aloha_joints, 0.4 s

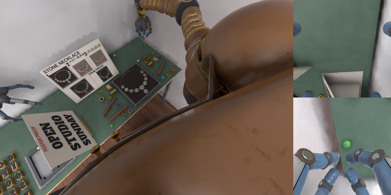R joints 47 83 -104 50 84 -70 -36, 840 -596 108, 8 -15 -99, 73 68 -5, 26, tips 0 -23 179, 23 0 179, 0 23 179, -23 1 179. L joints 60 72 -84 84 82 -88 -111, 737 417 168, 2 -20 -98, 68 72 -13, 190, tips 0 105 179, 105 0 179, 0 -105 179, -105 0 179. Torso joints 450. Base. Camera 85 -36 811, 31 -25 -92, -61 -79 0
[1.055, 1.263, -1.472, 1.462, 1.433, -1.529, -1.936, 0.97, 0.000, 0.105, 0.179, 0.105, 0.000, 0.179, 0.000, -0.105, 0.179, -0.105, 0.000, 0.179, 0.820, 1.441, -1.819, 0.876, 1.460, -1.228, -0.637, 0.13, 0.000, -0.023, 0.179, 0.023, 0.000, 0.179, 0.000, 0.023, 0.179, -0.023, 0.001, 0.179, 0.450, 0.000, 0.000, 0.000]

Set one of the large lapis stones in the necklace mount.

[1.054, 1.263, -1.472, 1.462, 1.433, -1.529, -1.936, 0.97, 0.000, 0.105, 0.179, 0.105, 0.000, 0.179, 0.000, -0.105, 0.179, -0.105, 0.000, 0.179, 0.813, 1.427, -1.818, 0.865, 1.452, -1.220, -0.637, 0.13, 0.000, -0.024, 0.179, 0.024, 0.000, 0.179, 0.000, 0.022, 0.179, -0.023, 0.001, 0.179, 0.450, 0.000, 0.000, 0.000]
